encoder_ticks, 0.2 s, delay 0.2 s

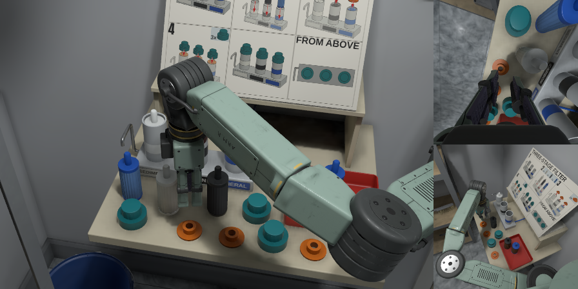R joints -73 104 78 97 74 100 124, 692 190 100, 0 0 -100, 48 -88 0, 29. Torso joints 558. Base. Camera 398 799 791, 28 -71 -65, -93 -38 1
1222,3236,2933,3148,2889,3185,3463,29,558,0,0,2048

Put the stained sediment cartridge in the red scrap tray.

1343,3297,2906,3048,2844,3234,3455,29,558,0,0,2048
